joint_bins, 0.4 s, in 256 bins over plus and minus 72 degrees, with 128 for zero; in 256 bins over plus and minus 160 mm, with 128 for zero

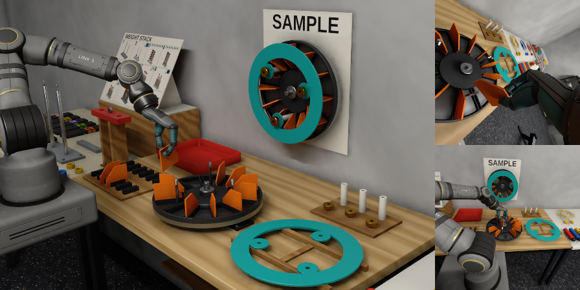R joints -80 53 -96 130 25 44 39, 374 -104 989, -17 -6 -98, 34 -94 0, 1, tips 13 33 104, 18 46 105, 4 46 105. Torso joints 576. Base. Camera -351 -1185 1430, 61 73 -31, 76 -65 -4

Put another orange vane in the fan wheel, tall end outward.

145 138 142 123 135 135 146 0 128 128 128 128 128 128 128 128 128 128 128 128 128
